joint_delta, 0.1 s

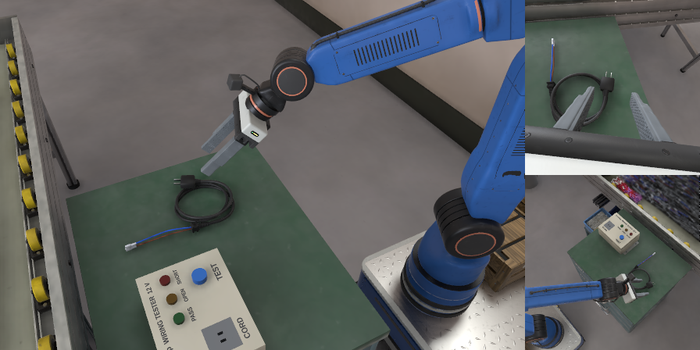R joints 29 -4 117 12 26 164, 851 -360 819, 62 -24 -74, -36 -93 0, 66. Camera 1053 340 1453, -31 -65 -69, -90 44 0

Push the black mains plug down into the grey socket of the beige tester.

R485527498487474521488
